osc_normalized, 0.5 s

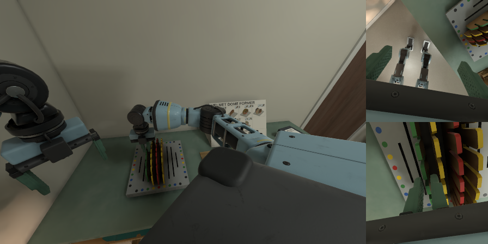R 553 -276 148, -1 0 -100, -63 -77 0, 13. L 431 -31 358, 0 0 -100, 0 -100 0, 110. Base. Head -49 34. Camera 116 -66 624, 54 -62 -56, -75 -66 0

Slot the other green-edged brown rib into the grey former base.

[-0.309, -0.233, 0.180, 0.000, 0.000, 0.000, 0.70, 0.000, 0.000, 0.000, 0.000, 0.000, 0.000, -1.00, 0.000, 0.000, 0.000, 0.000, 0.000]
